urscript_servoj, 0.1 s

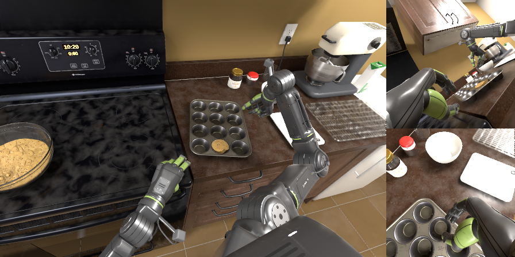R joints -59 65 103 103 66 -116 115, 211 -661 1025, 61 10 -79, -53 -68 -50, 26, tips 15 26 124, 24 67 126, 7 67 126, -10 40 66, -21 39 60. L joints 60 4 -76 111 -153 22 -145, 293 -279 997, 6 -82 -58, -5 57 -82, 26, tips 15 -26 125, 24 -67 126, 7 -67 125, -10 -41 66, -22 -40 59. Torso joints 330. Camera 141 35 1570, 27 -62 -73, -86 -49 10
servoj([-1.0325, 1.1266, 1.7922, 1.7919, 1.1594, -2.0207, 2.0124]) # right
rq_move(186) # right
set_thumb([0.015, 0.026, 0.124]) # right
set_index([0.024, 0.067, 0.126]) # right
set_middle([0.007, 0.067, 0.126]) # right
set_ring([-0.010, 0.040, 0.066]) # right
set_little([-0.021, 0.039, 0.060]) # right
servoj([1.0489, 0.0674, -1.3350, 1.9336, -2.6660, 0.3782, -2.5277]) # left
rq_move(187) # left
set_thumb([0.015, -0.026, 0.125]) # left
set_index([0.024, -0.067, 0.126]) # left
set_middle([0.007, -0.067, 0.125]) # left
set_ring([-0.010, -0.041, 0.066]) # left
set_little([-0.022, -0.040, 0.059]) # left
set_torso([0.330])

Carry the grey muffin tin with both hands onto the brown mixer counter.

servoj([-1.0573, 1.1272, 1.8056, 1.7920, 1.1731, -2.0102, 2.0208]) # right
servoj([1.0571, 0.0742, -1.3357, 1.9415, -2.6556, 0.3789, -2.5254]) # left
set_index([0.024, -0.067, 0.125]) # left
set_ring([-0.010, -0.040, 0.066]) # left
set_little([-0.021, -0.040, 0.059]) # left
set_torso([0.332])
